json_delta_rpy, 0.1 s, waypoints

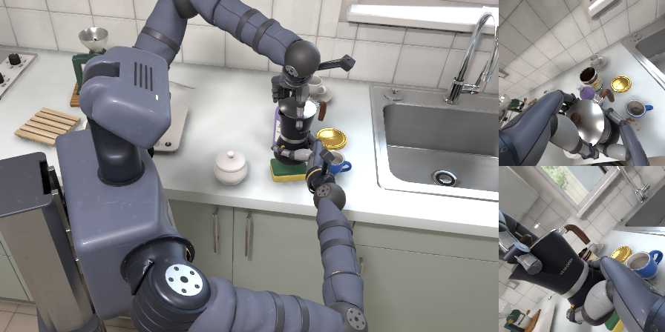R 484 202 131, -48 87 -9, 88 48 0, 65, tips 15 4 125, 21 81 125, 4 86 125, -13 91 121, -29 89 109. L 490 186 231, 2 -8 -100, -26 -96 7, 81, tips 15 4 125, 21 -94 126, 4 -90 126, -12 -89 121, -27 -89 109. Base. Camera 4 -655 948, 30 67 -68, 93 -37 3

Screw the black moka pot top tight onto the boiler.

{"right": {"position": {"x": -0.7, "y": -0.1, "z": 0.4}, "rotation": {"roll": -0.8, "pitch": 0.0, "yaw": 0.1}, "grip": 0.52, "thumb": {"thumb_x": 1.7, "thumb_y": 26.7, "thumb_z": -0.4}, "index": {"index_x": -0.8, "index_y": -18.7, "index_z": -2.8}, "middle": {"middle_x": 0.1, "middle_y": -13.5, "middle_z": -2.1}, "ring": {"ring_x": 0.2, "ring_y": -8.3, "ring_z": 0.0}, "little": {"little_x": 1.4, "little_y": 0.7, "little_z": -0.3}}, "left": {"position": {"x": -1.2, "y": -0.1, "z": 2.4}, "rotation": {"roll": 0.7, "pitch": 0.0, "yaw": -0.2}, "grip": 0.68, "thumb": {"thumb_x": -0.1, "thumb_y": -25.1, "thumb_z": 2.0}, "index": {"index_x": -0.4, "index_y": 15.0, "index_z": 1.8}, "middle": {"middle_x": 1.3, "middle_y": 13.9, "middle_z": -2.1}, "ring": {"ring_x": 0.0, "ring_y": -0.7, "ring_z": 0.0}, "little": {"little_x": -0.3, "little_y": -1.4, "little_z": -0.8}}}
